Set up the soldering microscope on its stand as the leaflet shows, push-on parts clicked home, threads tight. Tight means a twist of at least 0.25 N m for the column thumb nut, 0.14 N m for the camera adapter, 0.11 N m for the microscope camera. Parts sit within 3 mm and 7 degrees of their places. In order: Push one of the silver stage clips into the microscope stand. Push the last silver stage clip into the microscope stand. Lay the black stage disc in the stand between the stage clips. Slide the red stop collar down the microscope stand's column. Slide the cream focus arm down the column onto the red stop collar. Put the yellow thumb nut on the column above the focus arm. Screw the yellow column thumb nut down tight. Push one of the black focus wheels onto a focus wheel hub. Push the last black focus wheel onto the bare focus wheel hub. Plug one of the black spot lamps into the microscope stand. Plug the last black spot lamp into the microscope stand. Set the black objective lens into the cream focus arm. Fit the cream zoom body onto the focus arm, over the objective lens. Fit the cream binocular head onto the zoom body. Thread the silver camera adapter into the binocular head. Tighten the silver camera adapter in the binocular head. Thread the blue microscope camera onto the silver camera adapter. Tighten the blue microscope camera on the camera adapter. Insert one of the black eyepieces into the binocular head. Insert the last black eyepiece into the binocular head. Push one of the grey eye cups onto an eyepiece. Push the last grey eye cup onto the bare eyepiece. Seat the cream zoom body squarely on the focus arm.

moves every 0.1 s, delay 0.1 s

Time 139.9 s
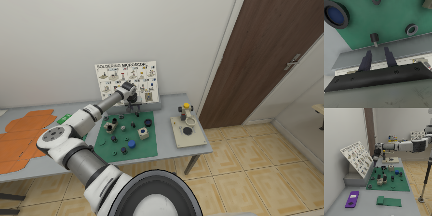C546 R451643392496596527401499487036e420579292

R501521500499501499500
R501520500
R501519500
R501517500
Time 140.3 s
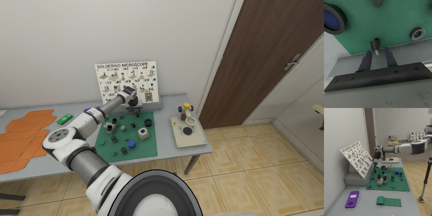C546 R452652391497596526401500488036e420583292

R500516500
R500516500
R500515500
R500514500e502510500
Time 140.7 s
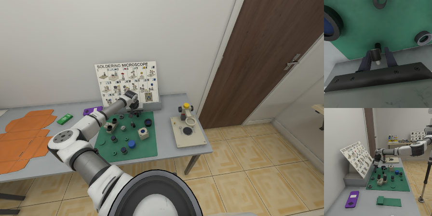C546 R452659392497596526401500488036e421587293

R499509500e501507499
Re500504498
hold
R500500499500501500464
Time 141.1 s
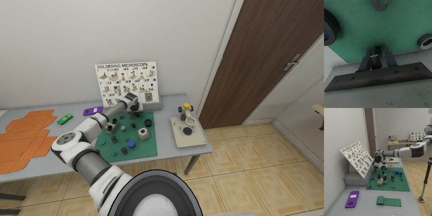C546 R452663392497596527401500487036e421590293

hold
R500500500500500500500
hold
hold
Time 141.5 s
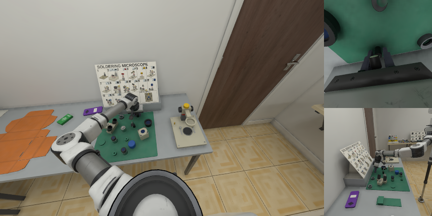C546 R452663391497596527401500488021e421590292

hold
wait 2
R500489500
R501478500
R508467499
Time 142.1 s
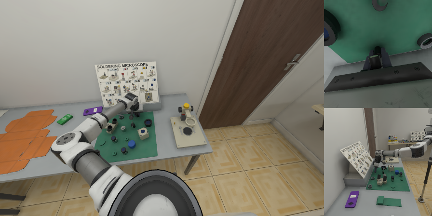C546 R452661391497596527401500488019e421589292

R519463497
R535466495499500500500
R549472493
R556476492499500500500
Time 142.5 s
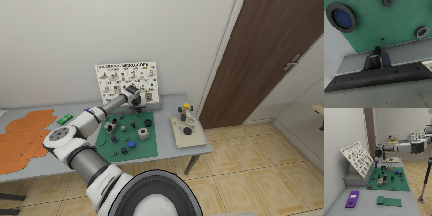C546 R460647390497596527401500488019e421582294

R557477491499500500500e514490521
R557477491498500500500
R557477492
R557477492
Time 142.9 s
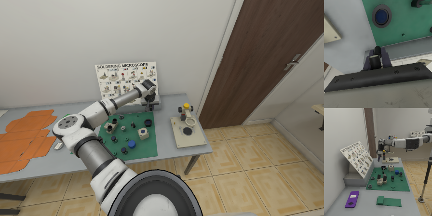C546 R484637387497597525401500488019e427577303

R557478492
R557477492499501500500
R557477492e531491527
R557477492499500499500e535491527
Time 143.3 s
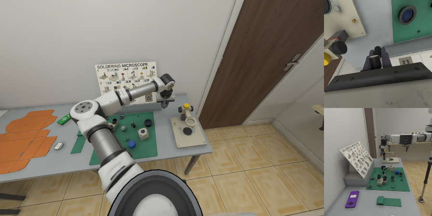C546 R508627383497597524401500488019e438570314

R557477492499500499500
R557476492499500500500
R557478492499500500500
R557482493
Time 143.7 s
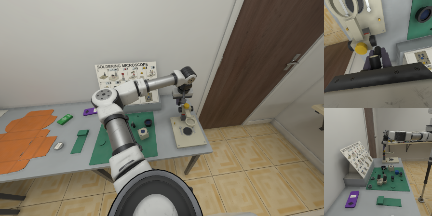C546 R532617380497597523401500488019e453565325

R555487493
R547500493
R537514494499500500500
R525526497
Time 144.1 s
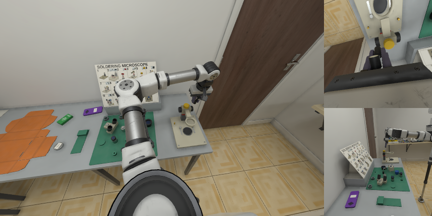C546 R555612376497598522401500488019e471561332

R516533498
R508537499500501499500e503523503
R503538499
R501539500
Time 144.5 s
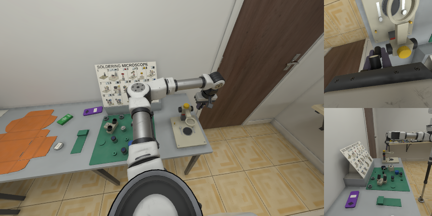C546 R563625375497598521401500488019e478568335

R500538500
R500538500
R500537500
R500532500
